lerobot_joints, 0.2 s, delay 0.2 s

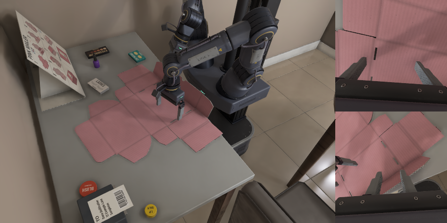R joints -56 15 -3 116 -45 55 103, 365 1 110, 50 -1 -86, -37 -91 -20, 40. L joints -4 24 8 100 -28 61 42, 464 185 33, 5 1 -100, 27 -96 0, 110. Torso joints 311. Base. Camera 832 794 800, -34 -58 -74, -86 50 1
{"right_j1.pos": -56.2, "right_j2.pos": 15.4, "right_j3.pos": -2.6, "right_j4.pos": 116.2, "right_j5.pos": -45.4, "right_j6.pos": 54.7, "right_j7.pos": 102.7, "right_grip.pos": 36, "left_j1.pos": -3.8, "left_j2.pos": 23.8, "left_j3.pos": 8.5, "left_j4.pos": 99.7, "left_j5.pos": -28.3, "left_j6.pos": 61.0, "left_j7.pos": 41.7, "left_grip.pos": 100, "t1.pos": 311.3, "forward.pos": 0.0, "left.pos": 0.0, "turn_left.pos": 0.0}

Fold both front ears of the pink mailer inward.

{"right_j1.pos": -58.9, "right_j2.pos": 14.9, "right_j3.pos": -4.7, "right_j4.pos": 115.7, "right_j5.pos": -45.2, "right_j6.pos": 61.4, "right_j7.pos": 119.3, "right_grip.pos": 36, "left_j1.pos": -8.0, "left_j2.pos": 11.7, "left_j3.pos": 4.1, "left_j4.pos": 103.7, "left_j5.pos": -30.4, "left_j6.pos": 62.4, "left_j7.pos": 64.2, "left_grip.pos": 52, "t1.pos": 311.9, "forward.pos": 0.0, "left.pos": -0.1, "turn_left.pos": 0.0}
